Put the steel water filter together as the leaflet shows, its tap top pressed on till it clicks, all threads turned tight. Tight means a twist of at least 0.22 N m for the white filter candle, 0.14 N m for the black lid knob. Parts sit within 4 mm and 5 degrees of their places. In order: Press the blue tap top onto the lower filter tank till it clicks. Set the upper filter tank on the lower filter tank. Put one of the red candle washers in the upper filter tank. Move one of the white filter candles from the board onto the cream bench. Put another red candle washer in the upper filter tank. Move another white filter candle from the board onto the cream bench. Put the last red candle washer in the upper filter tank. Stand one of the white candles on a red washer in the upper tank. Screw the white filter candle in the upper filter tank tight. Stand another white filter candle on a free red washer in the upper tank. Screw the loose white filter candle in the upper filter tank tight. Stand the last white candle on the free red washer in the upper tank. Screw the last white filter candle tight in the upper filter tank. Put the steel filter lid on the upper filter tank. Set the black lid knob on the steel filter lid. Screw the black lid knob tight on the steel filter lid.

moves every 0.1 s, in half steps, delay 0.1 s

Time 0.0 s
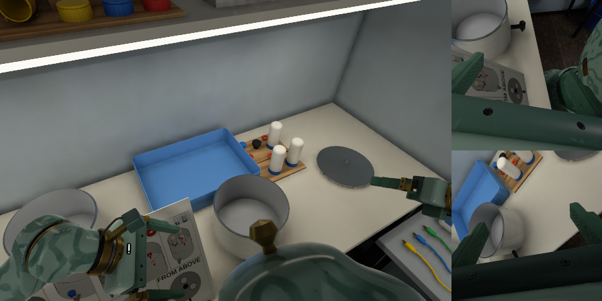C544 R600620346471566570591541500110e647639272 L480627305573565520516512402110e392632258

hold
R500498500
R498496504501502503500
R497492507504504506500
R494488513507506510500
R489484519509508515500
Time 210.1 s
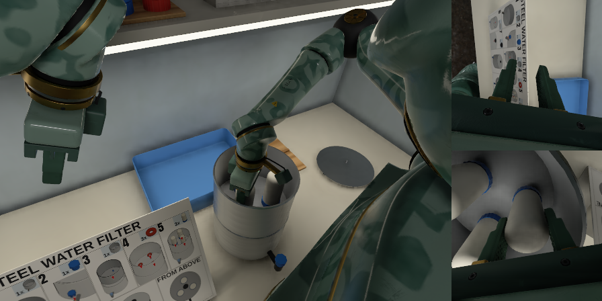C544 R515638351500600500457500410047e566548388 L443568310458591497475492596028e434519247

R500502500500518500496
R500506500500540500500
R499508498500574500500
R500510500500604500500
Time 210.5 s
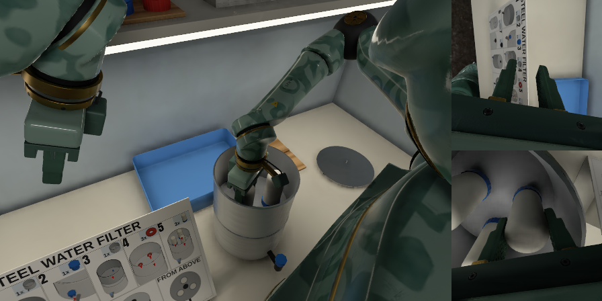C544 R515638351500600500432500427047e567550388 L443568310458590497475492596028e434519247

R500512500500616500500
R500512500500618500500
R500512500500620500500
R500512500500620500500
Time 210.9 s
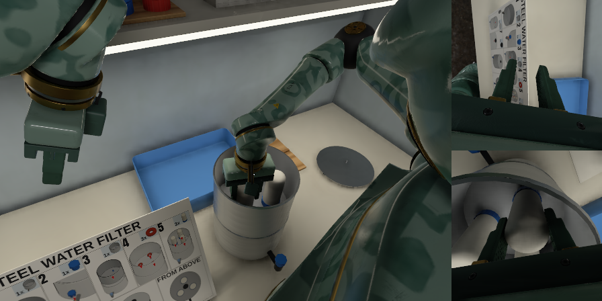C544 R514639351500600500400500504047e569557390 L443568310458590497475492596028e434520247

R502512499500620500500
R502510499500618500500
R502510499500620500500
R500510497500620500500
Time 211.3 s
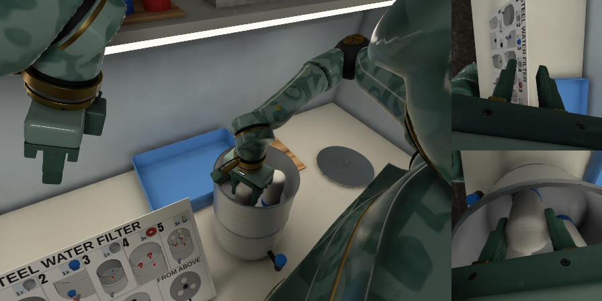C544 R514639351500600500439500580047e571563390 L443568310458591497475492596028e434520247

R500510497500620500500
R502510496500618500500
R502510496498620501500
R501510494498620501500
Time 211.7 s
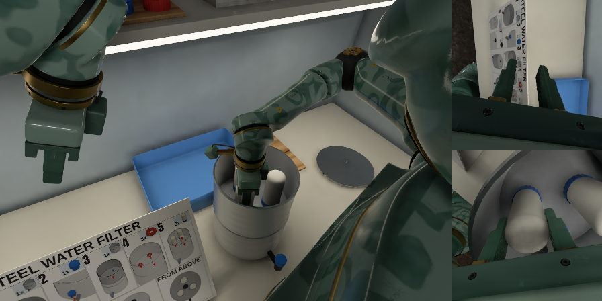C544 R514639352500600500534500594047e574571390 L443568311458591497475492596028e434519247

R501510494498618501500
R501510494498618501500
R501510494498620501500
R500510493498620501500
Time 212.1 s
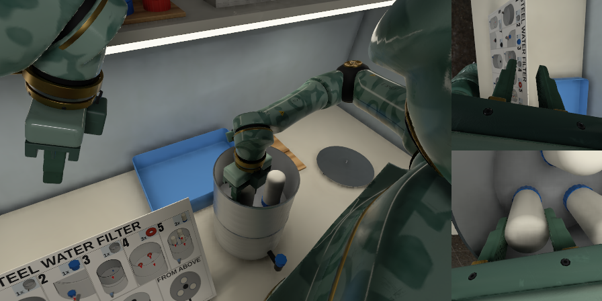C544 R515639352500600500590500544047e576578389 L443568311458590497475492596028e434519247

R500510493498620501500
R498510494498618501500
R498508494498618501500
R498508494498618501500
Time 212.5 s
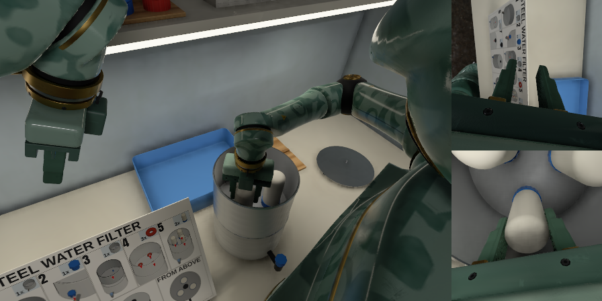C544 R515639352500600500591500459047e577586387 L443568311458590497475492596028e434520247

R496508495498620501500
R496508495500620503500
R495508496500618503500
R495508496500608503500
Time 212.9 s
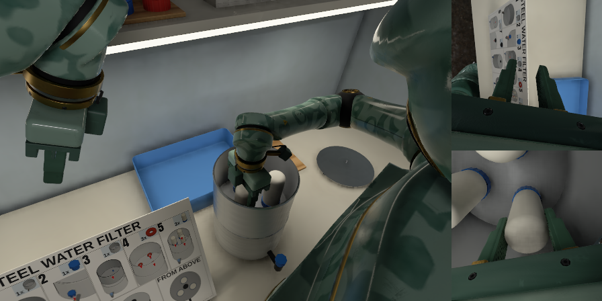C544 R515639352500600500527500404047e578594384 L443568311458590497475492596028e434519247

R495508496500566503500
hold
R496508498500504500500
hold
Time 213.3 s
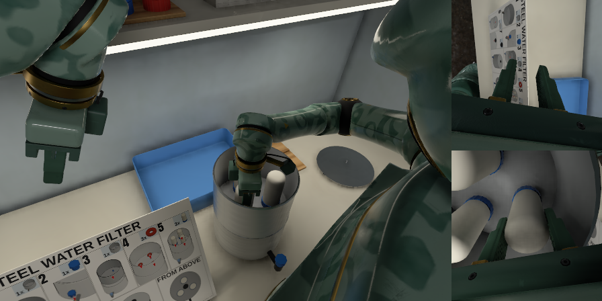C544 R515639352500600500498500400047e578597383 L443568310457590497475492596028e434519247

hold
R497500500
hold
hold
hold
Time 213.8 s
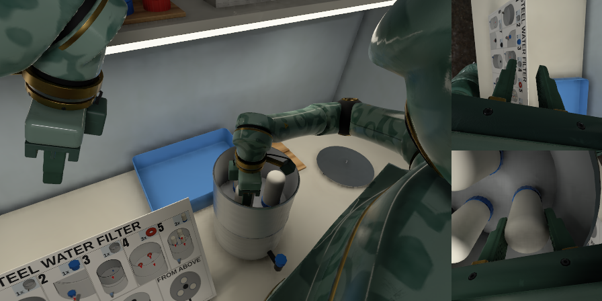C544 R515639352500600500498500400047e578597383 L443568310458590497475492596028e434519247

R500500500
hold
hold
hold
R500500500500500500510
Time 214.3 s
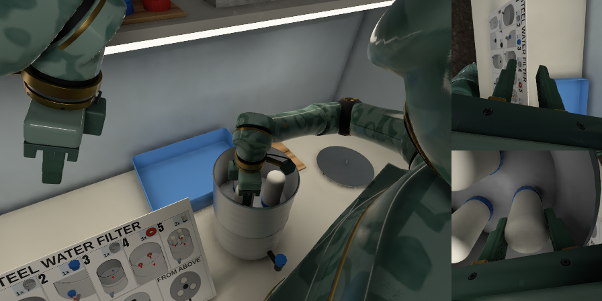C544 R515639352500600500498500400047e578597383 L443568310458590497475492596028e434519247

R500500500500500500509
R500500500500498500500
R499502498500466500500
R498504497501422502500
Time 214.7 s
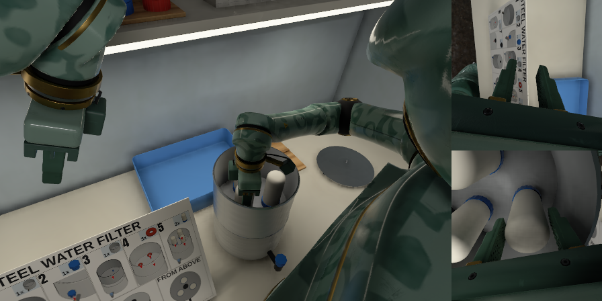C544 R515640351500600500516500401056e578596383 L443568311458590497475492596028e434519247

R498504497500396500500
R499502498500390500500
R502500499500390500500
R503498500500388500500
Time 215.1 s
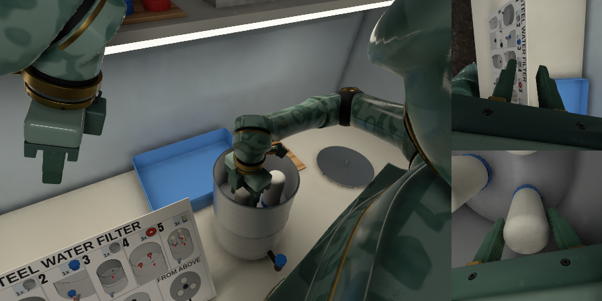C544 R515640351500600500583500444056e577589386 L443568311458590497475492596028e434519247

R503498500500388500500
R502498499500388500500
R502498499500390500500
R500498500500388500500
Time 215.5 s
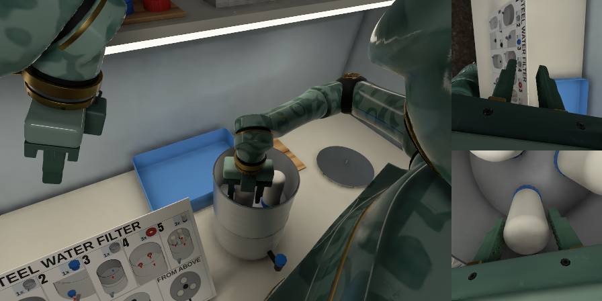C544 R515640351500600500599500513056e576581389 L443568311458590497475492596028e434519247

R500498500500388500500
R500498500500388500500
R502498499500386500500
R502498499500388500500
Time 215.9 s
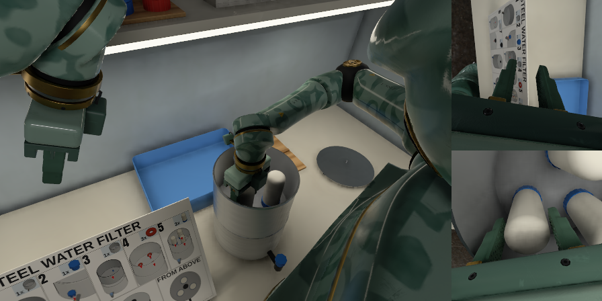C544 R515640351500600500556500583056e575574390 L443568311458590497475492596028e434519247

R502498499500388500500
R501498502499390498500
R501498502499390498500
R500498500500388500500
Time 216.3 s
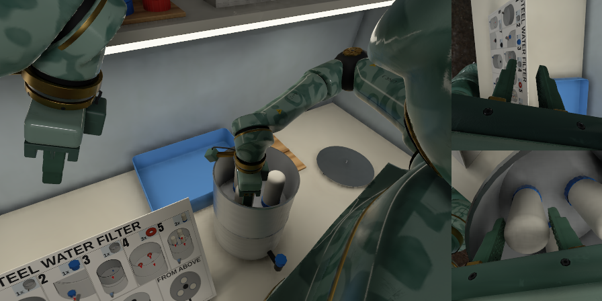C544 R515640351501600500476500597056e572567390 L443568311458590497475492596028e434519247

R502498499498388501500
R502498499500390500500
R500498500500388500500
R500498500500388500500
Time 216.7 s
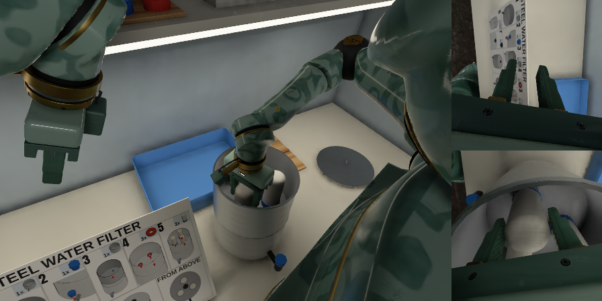C544 R515639351500600500412500547056e570560390 L443568311458590497475492596028e434519247

R501498502499390498500
R503498500499388498500
R502498499500388500500
R500498500500388500500
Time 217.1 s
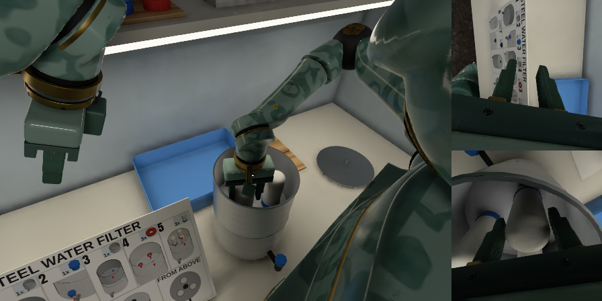C544 R515639351500600501406500466056e568554389 L443568311458590497475492596028e434519247

R500498500499390498500
R500498500499392498500
R501498502500420500500
R502498499500466500487
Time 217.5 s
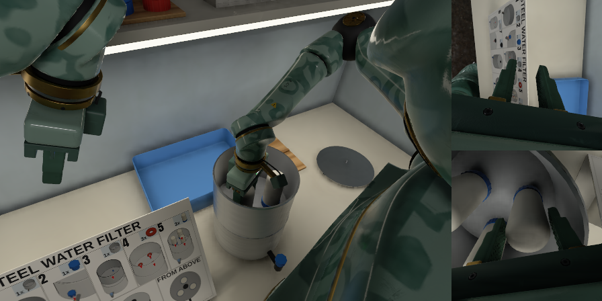C544 R514639351500600501453501412056e566549388 L443568311458591497475492596028e434519247

hold
hold
hold
hold
R500502500500512500500
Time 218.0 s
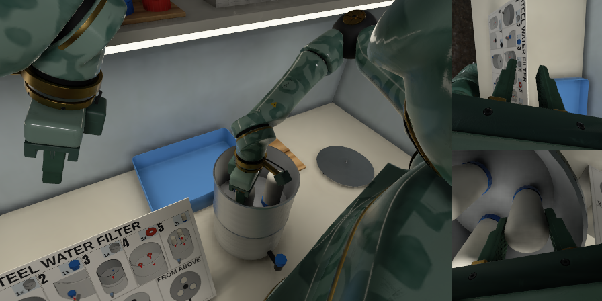C544 R515639351500600500455500411048e566549388 L443568311458591497475492596028e434519247

R500504500500530500500
R500508500500560500500
R500510500500592500500
R500512500500612500500
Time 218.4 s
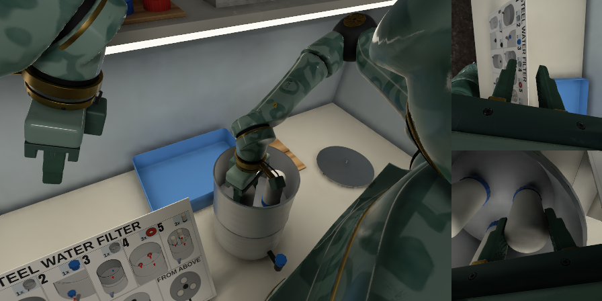C544 R515639351500600500423500436048e567552388 L443568310458590497475492596028e434519247

R500512500500616500500
R500512500502616499500
R500512500502616499500
R500510500500616500500
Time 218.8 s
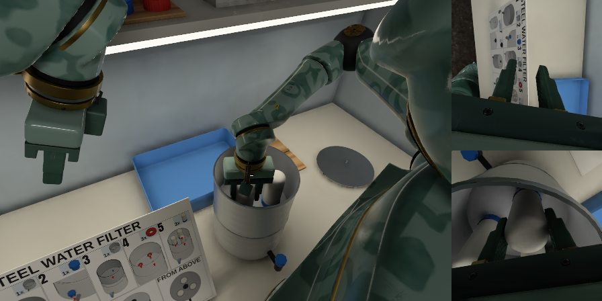C544 R515639351500600500401500516048e570558390 L443568310458590497475492596028e434520247

R502510499500616500500
R502510499500616500500
R500510497500618500500
R500510497500618500500
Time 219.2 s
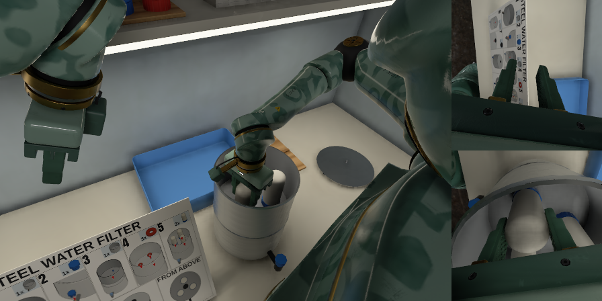C544 R515639351500600500447500585048e572565390 L443568310458591497475492596028e434520247

R500510497500616500500
R500510497498616501500
R500510497498616501500
R499510496498618501500
